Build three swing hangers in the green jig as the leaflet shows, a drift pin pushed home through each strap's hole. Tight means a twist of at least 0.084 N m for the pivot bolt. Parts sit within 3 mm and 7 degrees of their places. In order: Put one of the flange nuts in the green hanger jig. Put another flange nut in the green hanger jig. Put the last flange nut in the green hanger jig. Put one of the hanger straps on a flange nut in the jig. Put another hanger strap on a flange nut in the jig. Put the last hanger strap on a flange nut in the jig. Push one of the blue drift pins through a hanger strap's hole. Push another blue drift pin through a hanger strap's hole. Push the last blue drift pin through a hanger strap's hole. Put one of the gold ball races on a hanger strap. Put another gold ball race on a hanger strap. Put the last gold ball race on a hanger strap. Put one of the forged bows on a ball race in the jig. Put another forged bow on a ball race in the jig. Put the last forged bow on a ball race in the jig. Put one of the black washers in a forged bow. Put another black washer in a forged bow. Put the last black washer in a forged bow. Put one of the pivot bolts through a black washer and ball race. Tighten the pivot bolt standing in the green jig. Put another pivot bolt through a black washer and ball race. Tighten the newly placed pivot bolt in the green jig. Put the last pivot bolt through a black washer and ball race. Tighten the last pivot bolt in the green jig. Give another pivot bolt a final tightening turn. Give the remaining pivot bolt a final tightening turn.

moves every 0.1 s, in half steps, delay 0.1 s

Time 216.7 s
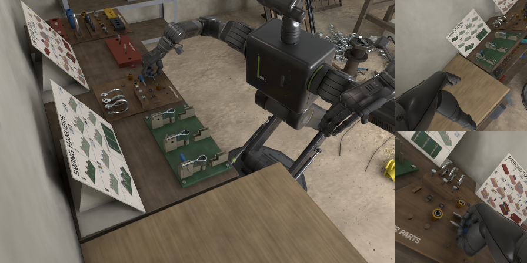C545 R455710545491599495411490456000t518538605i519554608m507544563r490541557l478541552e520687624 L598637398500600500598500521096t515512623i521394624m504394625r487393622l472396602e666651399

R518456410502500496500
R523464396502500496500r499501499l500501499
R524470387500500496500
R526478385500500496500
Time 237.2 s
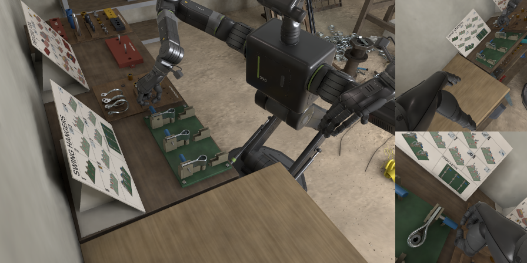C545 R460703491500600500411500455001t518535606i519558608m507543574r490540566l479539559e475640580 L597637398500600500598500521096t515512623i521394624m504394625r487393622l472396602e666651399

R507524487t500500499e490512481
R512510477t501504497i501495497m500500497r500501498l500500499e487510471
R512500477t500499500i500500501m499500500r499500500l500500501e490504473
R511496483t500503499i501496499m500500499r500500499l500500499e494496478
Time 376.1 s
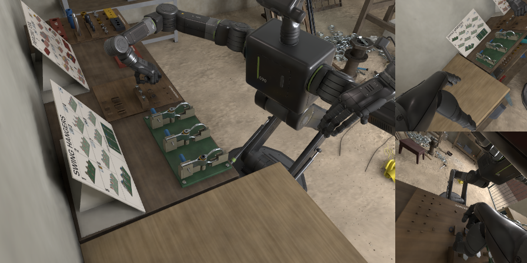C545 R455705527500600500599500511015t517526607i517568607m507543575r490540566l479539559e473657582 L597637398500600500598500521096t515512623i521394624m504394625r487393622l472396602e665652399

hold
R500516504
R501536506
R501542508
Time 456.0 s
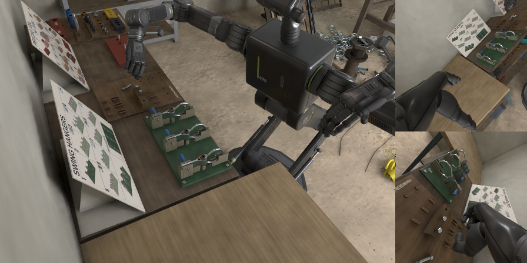C545 R442687516466593486539500408013t517526606i518565608m507544574r490540566l479539560e488659607 L597637398500600500598500521096t515512623i521394624m504394625r487393622l472396602e665652399

R472510527515490467500t500504498i501495498m500500498r500500498l500500498e470468458 Le498500502
R472516527517488466500t499500500i500499500m499500500r499500500l500500499
R470518527517488466500t500503499i500497499m500500499r500500499
R470520525517488468500t500500501i499503501m500500501r500500501l500500501
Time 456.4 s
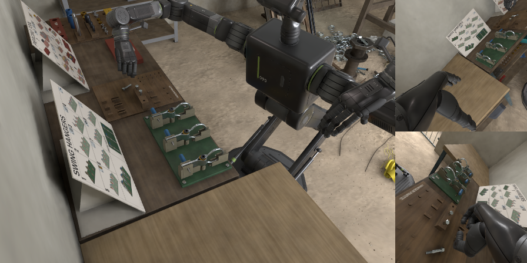C545 R437690521490599494546500411009t517529605i518562607m506543573r490540565l479539559e482653598 L597637398500600500598500521096t515512623i521394624m504394625r487393622l472396602e666652399

R472528527519490468500m500500501
R472534525519488468500
R474540522519488470500
R476546522520490474500
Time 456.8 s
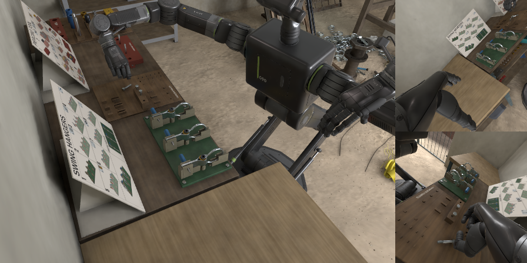C545 R431697527513599507553499415010t517529606i518565608m506543574r490540566l478539560e475650584 L597637398500600500598500521096t515512623i521394624m504394625r487393622l472396602e665651399

R481544518516492481500
R489536513511494485500
R495518506
R500504504
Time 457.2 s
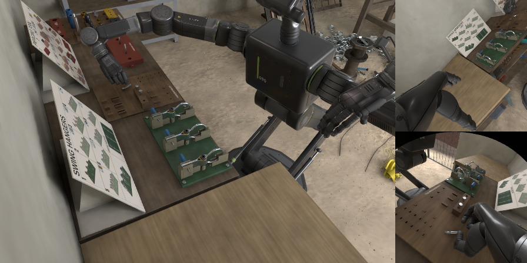C545 R428705530526595517558499418010t517529606i518565608m506543574r490540566l478539560e469654569 L597637398500600500598500521096t515512623i521394624m504394625r487393622l472396602e666651399

R502498502
hold
hold
R500498500
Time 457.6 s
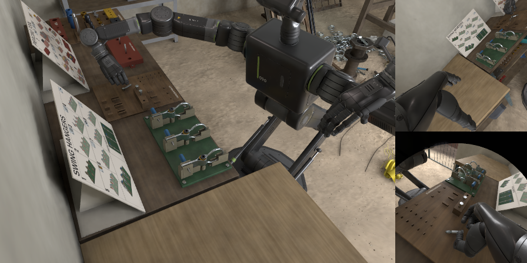C545 R428705530525595518558500418010t517529606i518565608m506543574r490540566l478539560e469655568 L597637398500600500598500521096t515512623i521394624m504394625r487393622l472396602e666651399

hold
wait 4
R502496502
hold
hold
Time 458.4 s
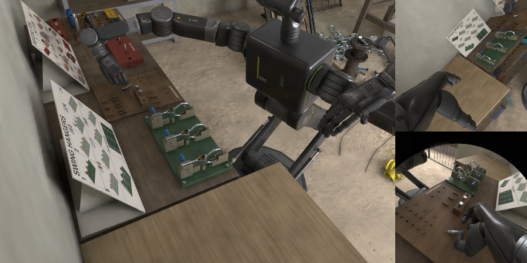C545 R428705530525595518558500418010t517529606i518565608m506543574r490540566l478539560e469655568 L597637398500600500598500521096t515512623i521394624m504394625r487393622l472396602e666651399

hold
R502506500500488500500
R504514500498474502500
R504520498498466502500
R504520498498466502500e495504464
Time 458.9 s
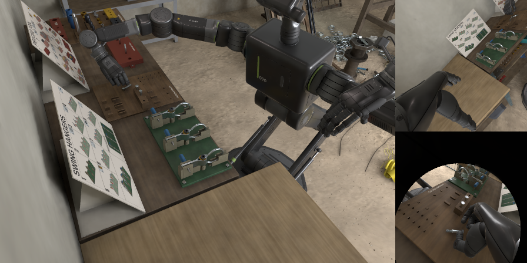C545 R428707530523595519565500424010t517529606i518565608m506543574r490540566l478539560e468655565 L597637398500600500598500521096t515512623i521394624m504394625r487393622l472396602e666651399

R504518498498466502500
R502518500498468502500
R502520502498480502500
R502522500
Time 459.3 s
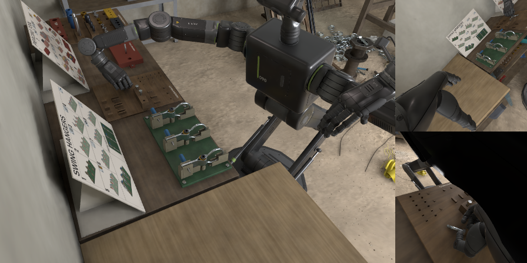C545 R428711530517596523581500441010t517529606i518565608m506543574r490540566l478539560e467657559 L597637398500600500598500521096t515512623i521394624m504394625r487393622l472396602e666651399

R502522502
R502520502
R502514500
hold
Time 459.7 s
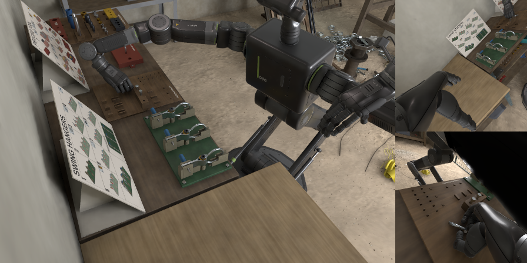C545 R428715530516596522582499443010t517529606i518565608m506543574r490540566l478539560e467659558 L597637398500600500598500521096t515512623i521394624m504394625r487393622l472396602e666651399

hold
hold
hold
Rt500505501i500496501
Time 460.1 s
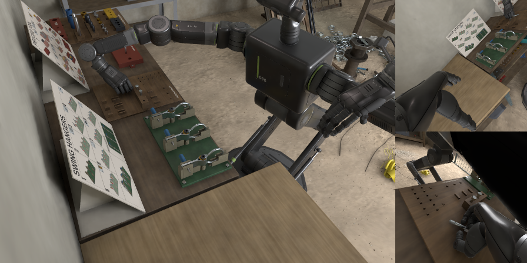C545 R428716530517596522582498443009t517529606i518563607m506543574r490540566l478539560e467660558 L597637398500600500598500521096t515512623i521394624m504394625r487393622l472396602e666651399

hold
Ri501495500
Rt500503500i501494500
hold
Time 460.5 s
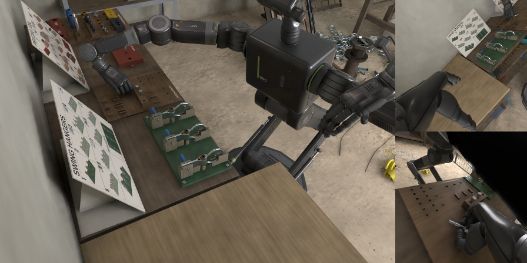C545 R429716530516596522582499443003t518533606i518559608m506543574r490540566l478539560e467659558 L597637398500600500598500521096t515512623i521394624m504394625r487393622l472396602e666651399

R500502502t499502500i500495500
Rt499502500
Rt500499499i500498499
Rt500503498i501495497m500500498r500500498l501500498
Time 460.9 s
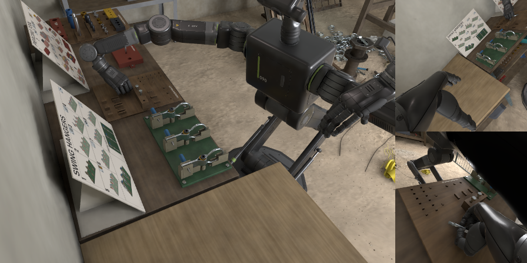C545 R429716530516596522582500443000t518535606i519555608m506543574r490540566l478539560e467659558 L597637398500600500598500521096t515512623i521394624m504394625r487393622l472396602e666651399

Rt501506496i502492495m500500497r500500497
Rt501508496m500500497l501500497
Rt501509496i501492496m500500497r500500497l501500497
Rm500500497r500500497
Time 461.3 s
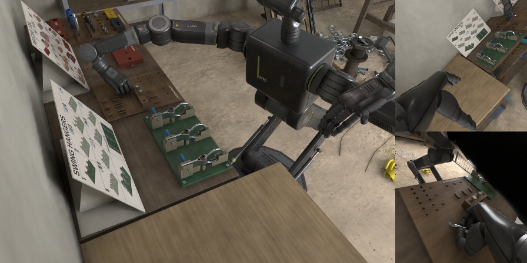C545 R428716530516596523582500443000t518536605i520553607m506543571r490540564l479539558e467659558 L597637398500600500598500521096t515512623i521394624m504394625r487393622l472396602e666651399

Rm500500497r500500497l500500498
Rm500500497r500500497l500500498
R502498502
R502494502m500500497r500501497l500501498
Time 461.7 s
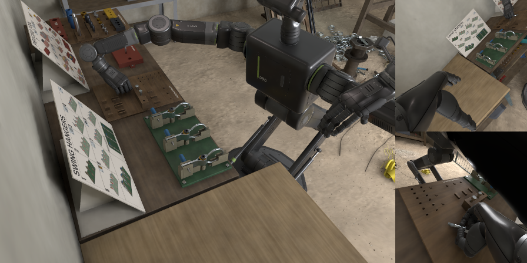C545 R428716530516596523582500443000t518536605i519553607m506543567r490540560l479539555e467659558 L597637398500600500598500521096t515512623i521394624m504394625r487393622l472396602e666651399

R502486502
R502478502t501505498i501495498m500501497l500501498
R502472502t501503499i501497499r499501498
R500470500m500501499r499501499l500501499
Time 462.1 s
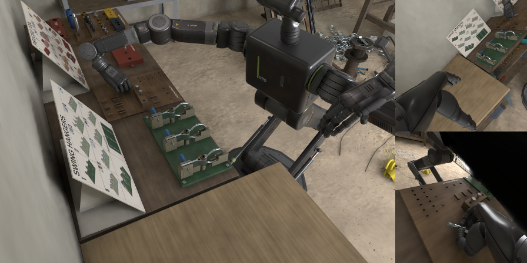C545 R428714530516596523582500443000t518536605i519553608m506544564r490541558l479540552e467658559 L597637398500600500598500521096t515512623i521394624m504394625r487393622l472396602e666651399

R500472500r499502499
R502482500
hold
hold
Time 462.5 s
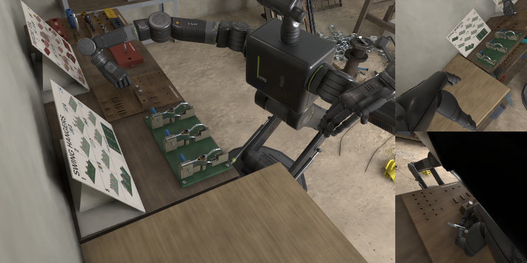C545 R428710530516596523582500443000t518536606i520553608m506545563r490542556l478541551e467656559 L597637398500600500598500521096t515512623i521394624m504394625r487393622l472396602e666651399

hold
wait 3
R504478500494504505500
R506458497487510509500e513468553
R510444497479516516500t501504498i500496497
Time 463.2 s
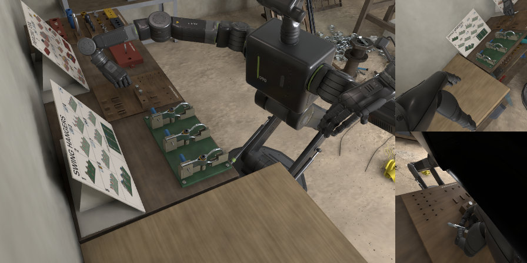C545 R429709529515596522582500443000t518536606i520553608m506545563r490543556l478541551e468656561 L597637398500600500598500521096t515512623i521394624m504394625r487393622l472396602e666651399

R513446493477520518500
R517452488476520522500
R519460486476520522500
R519466484476522524500t501505498i501495497
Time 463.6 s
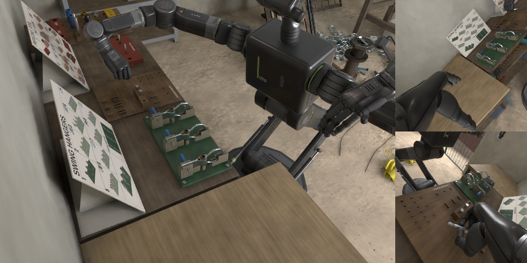C545 R430698527504600506574501433000t518536606i519553608m506545563r490543556l478541551e472650577 L597637398500600500598500521096t515512623i521394624m504394625r487393622l472396602e666651399

R519472484476522524500t501506497i501494496
R521476484476522524500i501495497
R523480484478520526500i501494497
R523482482480520526500t501507497i502493496
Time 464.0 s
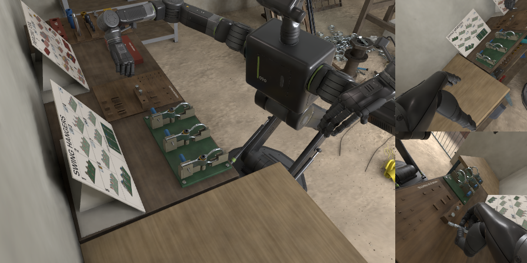C545 R433693523487599490563501422000t518536606i519553607m506545563r490543556l478541551e479652594 L597637398500600500598500521096t515512623i521394624m504394625r487393622l472396602e666651399

R522486480480520528500t501506498i501494497m500501499l500501499
R522490480482522528500t500503499i500497498
R522492480482522528500i499496498
R522492478484520529500i501497498
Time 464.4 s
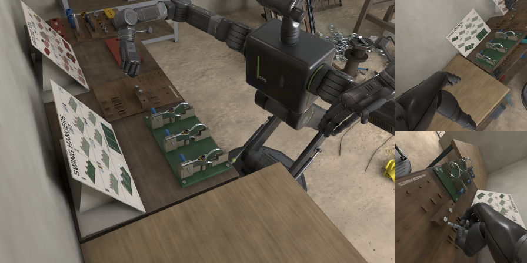C545 R437690519466592481550501413000t518536606i519553608m506545562r490543556l478542551e487658605 L597637398500600500598500521096t515512623i521394624m504394625r487393622l472396602e665651399

R522496478485520531500m500499501l501500501
R522500476487520531500
R522502476489520531500t501504498i500496498
R522502476489520531500
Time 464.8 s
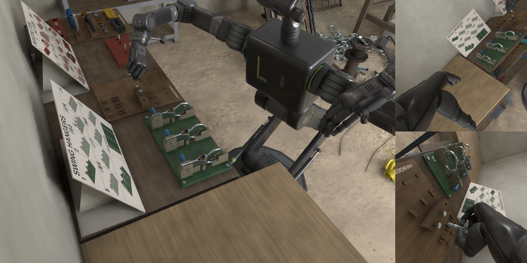C545 R440689514444580479536501407000t518535606i520553608m506545563r490543556l478542551e493663612 L597637398500600500598500521096t515512623i521394624m504394625r487393622l472396602e665651399

R522506476491522531500l500499500
R522508476491522533500
R522510474493522533500
R520512474495520533500
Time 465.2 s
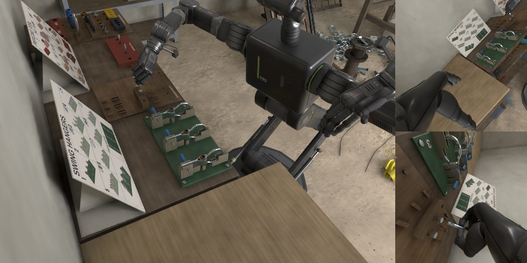C545 R444690509425565484522501402000t518535606i519553608m506544563r489543556l478541551e495664614 L597637398500600500598500521096t515512623i521394624m504394625r487393622l472396602e665651399

R518516472495520533500
R514518473497520532500
R512518473497520532500
R512516479498516526500t500505498i501495497e453482450
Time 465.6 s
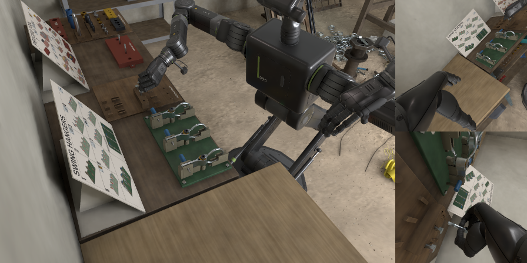C545 R448693504411546494508501400000t518535606i519553608m506544563r489543556l478541551e490662609 L597637398500600500598500521096t515512623i521394624m504394625r487393622l472396602e665651399

R513514487498510518500t500506497i501494496e466486461
R510506495t501507497i502493496e484490479
Rt501506497i501494496m500501499l500501500
Rt501503499i501497498
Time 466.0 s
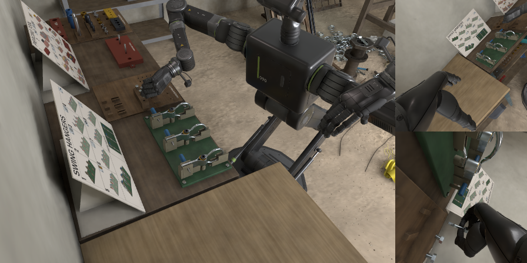C545 R450695501406534500500500400000t518536606i519553608m506544563r489543556l478541551e483659601 L597637398500600500598500521096t515512623i521394624m504394625r487393622l472396602e666651399

hold
Rm500500501l501500500
Ri500496498
hold
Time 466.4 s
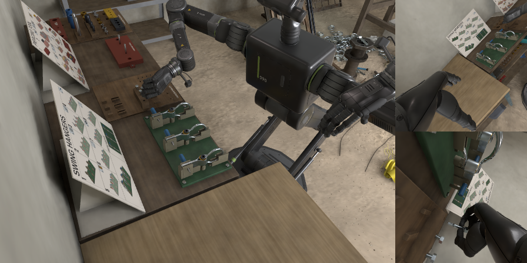C545 R450695502406534500500500400000t518536606i520553608m506545562r489543556l478542551e483659601 L597637398500600500598500521096t515512623i521394624m504394625r487393622l472396602e666651399

R498498500
hold
hold
hold
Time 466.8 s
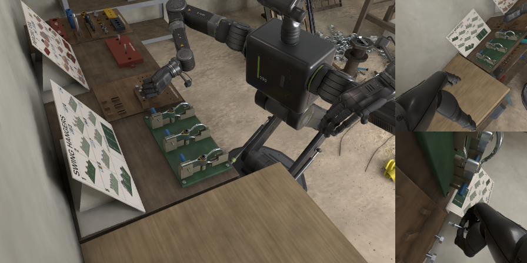C545 R450695501406534501500501400000t518536606i519553608m506545563r489543556l478542551e483659601 L597637398500600500598500521096t515512623i521394624m504394625r487393622l472396602e666651399

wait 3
R504506500
R508514499
R508516497
R504514498
R502512500
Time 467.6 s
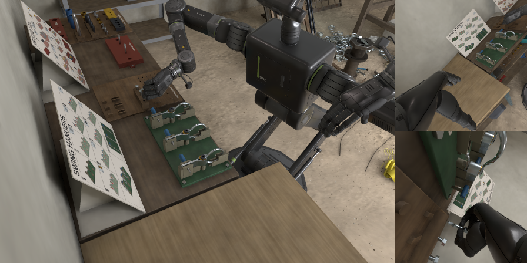C545 R451697501406534501500501400000t518536606i519553608m506545563r489543556l478542551e482659600 L597637398500600500598500521096t515512623i521394624m504394625r487393622l472396602e666651399

R500510502
R500508502
hold
Rt501504498i501496497
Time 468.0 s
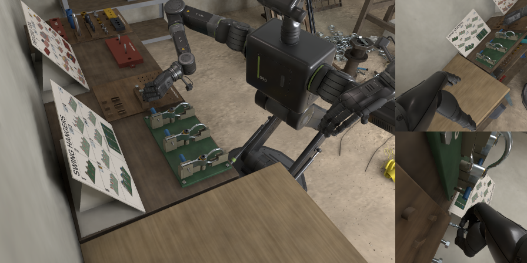C545 R451699501406533500500500400000t518536606i519553608m506545563r489543556l478542551e482660599 L598637398500600500598500521096t515512623i521394624m504394625r487393622l472396602e666651399

Rt501505498i501495497
Rt501506497i501494496
Rt501508496i502492495m500500499
hold
Rt501508496
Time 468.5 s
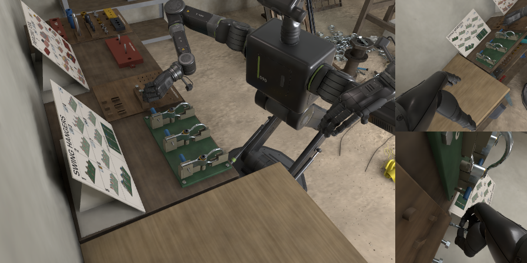C545 R451699501406533500500500400000t518536606i521553608m506545563r489543556l478542551e482660599 L598637398500600500598500521096t515512623i521394624m504394625r487393622l472396602e666651399

Rt501509496i499490494
Rt502508497i498491495
Rt502505498i498494497r500500499
Rt503504498i500495497
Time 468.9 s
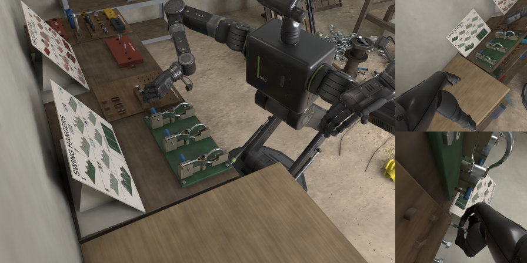C545 R451700501406534501500501400000t517536606i519553609m506545562r489543556l478542551e482660599 L597637398500600500598500521096t515512623i521394624m504394625r487393622l472396602e666651399

Rm500500501
R500490500i501496497r500500501
R500484502t501505498
R500486502
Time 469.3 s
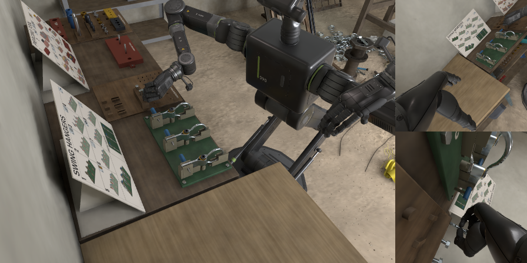C545 R451699501406534501500501400000t519535606i519553608m506545563r490543556l478542551e482660599 L597637398500600500598500521096t515512623i521394624m504394625r487393622l472396602e666651399

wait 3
R500498500
hold
hold
R498498498500516500500
